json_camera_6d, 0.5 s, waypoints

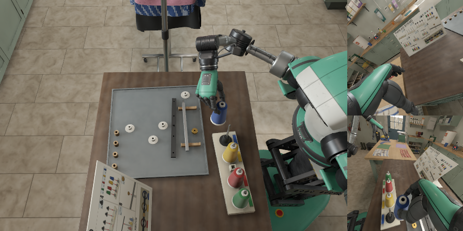R 163 -31 1042, 43 65 62, -42 75 -50, 22, tips 15 19 124, 15 68 125, 7 45 63, -10 42 56, -22 42 51. L 323 418 697, 1 54 84, 98 -15 9, 96, tips 15 12 123, 21 -106 124, 4 -106 125, -13 -107 122, -28 -104 102. Base. Camera 1109, -1 -54 -84
{"right": {"position": [0.163, -0.031, 1.042], "rotation": [0.798, 0.048, -0.601, -0.423, 0.754, -0.502], "gripper": 0.022, "thumb": [0.015, 0.019, 0.124], "index": [0.015, 0.068, 0.125], "middle": [0.007, 0.045, 0.063], "ring": [-0.010, 0.042, 0.056], "little": [-0.022, 0.042, 0.051]}, "left": {"position": [0.323, 0.418, 0.697], "rotation": [-0.174, -0.827, 0.534, 0.985, -0.152, 0.086], "gripper": 0.096, "thumb": [0.015, 0.012, 0.123], "index": [0.021, -0.106, 0.124], "middle": [0.004, -0.106, 0.125], "ring": [-0.013, -0.107, 0.122], "little": [-0.028, -0.104, 0.102]}, "base": [0.000, 0.000, 0.000]}

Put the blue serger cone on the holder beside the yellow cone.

{"right": {"position": [0.202, -0.008, 1.047], "rotation": [0.785, 0.039, -0.618, -0.424, 0.761, -0.490], "gripper": 0.007, "thumb": [0.016, 0.036, 0.121], "index": [0.018, 0.052, 0.121], "middle": [0.007, 0.045, 0.063], "ring": [-0.011, 0.043, 0.056], "little": [-0.021, 0.041, 0.052]}, "left": {"position": [0.323, 0.417, 0.696], "rotation": [-0.174, -0.828, 0.534, 0.985, -0.152, 0.086], "gripper": 0.096, "thumb": [0.015, 0.012, 0.123], "index": [0.021, -0.106, 0.124], "middle": [0.004, -0.106, 0.125], "ring": [-0.013, -0.107, 0.122], "little": [-0.028, -0.104, 0.102]}, "base": [0.000, 0.000, 0.000]}
